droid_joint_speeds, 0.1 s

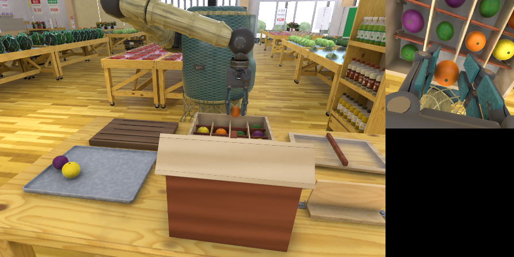R joints 110 -2 78 103 107 74 -97, 516 292 121, 1 0 -100, 29 -96 0, 39. Torso joints 559. Base. Camera 1325 509 423, -82 -40 -42, -44 90 0

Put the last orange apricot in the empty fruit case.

[0.00, -0.13, -0.17, 0.02, -0.05, -0.21, 0.10, 0.66, -0.014, 0.000, 0.000, 0.00]
